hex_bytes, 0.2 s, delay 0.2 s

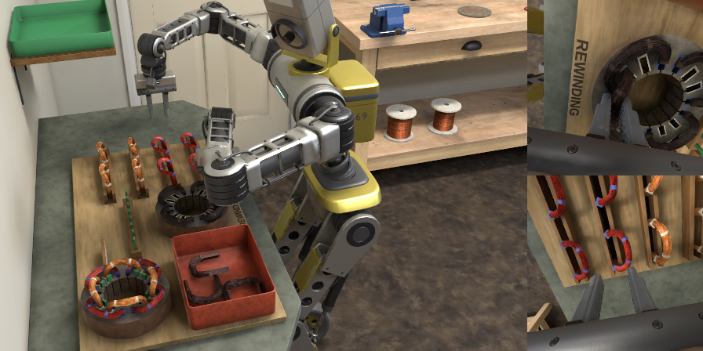R -318 856 1666, 0 100 0, -96 0 -27, 32. L -134 932 1363, -11 99 -3, -96 -11 -27, 12. Base. Camera 1028, -1 54 84, 100 1 0

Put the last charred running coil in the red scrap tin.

800800800800800800B4D7FF816737800800800FFC800800800
